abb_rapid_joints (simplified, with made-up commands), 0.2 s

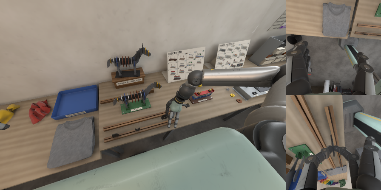R joints 92 72 -117 125 -58 0 -31, 354 -265 138, -8 30 -95, -98 13 12, 0, tips 0 -9 144, 23 88 140, 0 7 146, -23 87 141. L joints 14 135 -4 125 -72 42 -146, 340 445 461, 0 0 -100, 0 -100 0, 126, tips 0 76 145, 23 -74 147, 0 -74 147, -23 -74 147. Torso joints 887. Base. Head -16 53. Camera 124 -21 755, 57 -17 -80, -28 -96 0
T_ROB_R: MoveAbsJ [91.6,71.6,-116.7,125.5,-58.3,0.5,-31.4], v10, fine, tool0;
T_ROB_R: g_MoveTo 0.0;
T_ROB_R: Set_thumb [0.0,-9.1,144.2];
T_ROB_R: Set_index [23.0,88.5,140.4];
T_ROB_R: Set_middle [0.0,6.8,145.8];
T_ROB_R: Set_ring [-23.0,87.5,141.1];
T_ROB_L: MoveAbsJ [14.1,134.9,-4.3,124.7,-71.7,42.3,-145.8], v10, fine, tool0;
T_ROB_L: g_MoveTo 126.1;
T_ROB_L: Set_thumb [0.0,75.7,144.9];
T_ROB_L: Set_index [23.0,-74.1,146.5];
T_ROB_L: Set_middle [0.0,-74.1,146.5];
T_ROB_L: Set_ring [-23.0,-74.1,146.5];
Set_torso [886.9];
Set_base [0.0,0.0,0.0];
Set_head [-16.1,53.3];

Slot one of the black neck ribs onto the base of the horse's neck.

T_ROB_R: MoveAbsJ [94.6,71.9,-112.1,127.7,-60.2,1.3,-14.4], v300, fine, tool0;
T_ROB_R: Set_thumb [0.0,3.9,137.9];
T_ROB_R: Set_index [23.0,88.9,140.2];
T_ROB_R: Set_middle [0.0,-13.4,135.2];
T_ROB_R: Set_ring [-23.0,89.7,139.6];
T_ROB_L: MoveAbsJ [14.0,134.9,-4.3,124.6,-71.7,42.3,-145.8], v10, fine, tool0;
Set_base [-0.1,0.0,0.0];
Set_head [-16.0,53.3];
